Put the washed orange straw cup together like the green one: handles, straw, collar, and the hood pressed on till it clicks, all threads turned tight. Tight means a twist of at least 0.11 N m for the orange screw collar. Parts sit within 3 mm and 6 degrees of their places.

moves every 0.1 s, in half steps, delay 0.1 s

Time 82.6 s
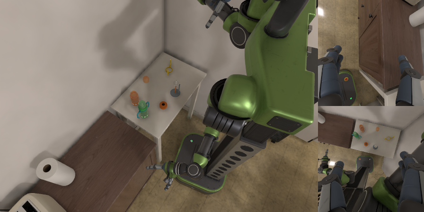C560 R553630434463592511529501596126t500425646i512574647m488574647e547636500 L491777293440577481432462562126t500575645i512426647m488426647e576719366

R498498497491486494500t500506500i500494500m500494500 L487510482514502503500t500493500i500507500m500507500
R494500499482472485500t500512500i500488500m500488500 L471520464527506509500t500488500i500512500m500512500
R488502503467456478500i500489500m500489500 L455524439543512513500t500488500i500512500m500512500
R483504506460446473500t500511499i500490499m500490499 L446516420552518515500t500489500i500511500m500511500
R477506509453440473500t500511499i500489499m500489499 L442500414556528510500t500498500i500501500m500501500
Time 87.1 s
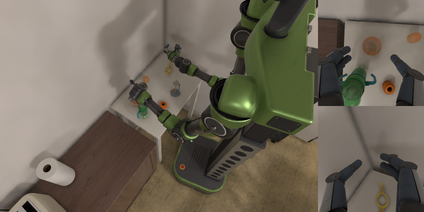C560 R518752516494519598598517503042t500470645i512529646m488529646e607735409 L455775429464589529562500579093t500556646i512446647m488446647e527730340

R484638477508442474500
R490618473506450482500
R496592474504460488500
R499556479503474493500
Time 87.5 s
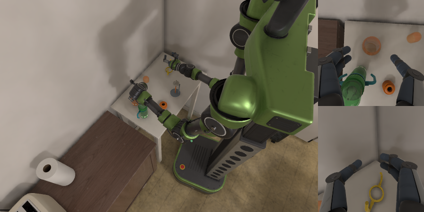C560 R514773514467518593594502533042t500470645i512529646m488529646e605735408 L455775430464589529562500579093t500556646i512446647m488446647e527730340

hold
R500510493
R501502497
hold
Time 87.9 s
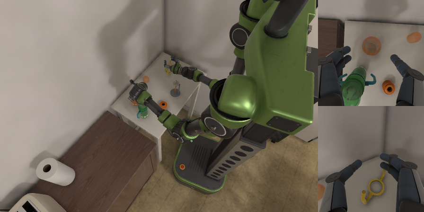C560 R513780511457518589590499544042t500470645i512529646m488529646e603735408 L455775430464589529562500579093t500556646i512446647m488446647e527730340

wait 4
R502496499 L502498496
hold
hold
hold
R514502496502500503500 L496516505t500496500i500504500m500504500
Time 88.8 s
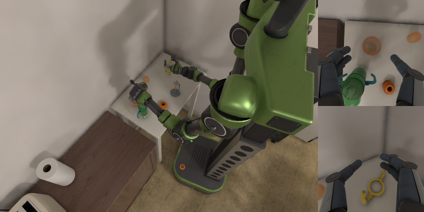C560 R513780511457518589590499544042t500470645i512529646m488529646e603735408 L455774429464589529562500579093t500556646i512446647m488446647e527730340

R528508497505500509500 L490534511i500505500m500505500
R546516495508500514500 L484550517t500496500i500505500m500505500
R560524494511498517500 L483556518t500496500i500505500m500505500
R565532488508496516500 L481554519t500495500i500505500m500505500
